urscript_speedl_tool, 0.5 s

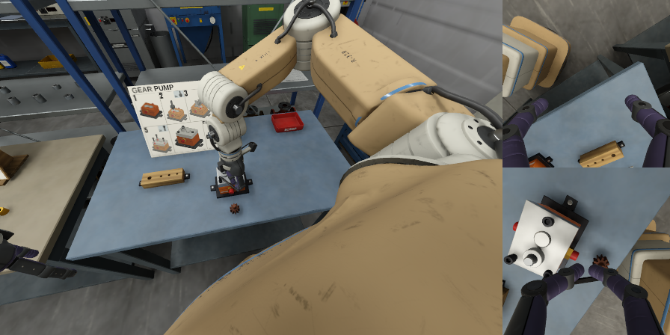R -53 474 299, 0 100 1, 61 0 -79, 4, tips 0 -11 146, 0 10 146. L -430 407 57, 1 100 2, -95 0 32, 97, tips 0 57 146, 0 -56 146. Base. Head -41 52. Camera 599, 0 79 61, 100 0 0

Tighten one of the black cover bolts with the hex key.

speedl(in_tool([-0.024, 0.005, -0.001, 0.00, 0.00, 0.37]), a=5) # right
rq_move(214) # right
set_thumb([0.000, 0.000, 0.000]) # right
set_index([0.000, 0.000, 0.000]) # right
speedl(in_tool([0.000, -0.001, 0.000, 0.00, 0.00, 0.00]), a=5) # left
rq_move(60) # left
set_thumb([0.000, 0.000, 0.000]) # left
set_index([0.000, 0.000, 0.000]) # left
set_base([0.000, 0.000, 0.000])
set_head([0.00, 0.00])
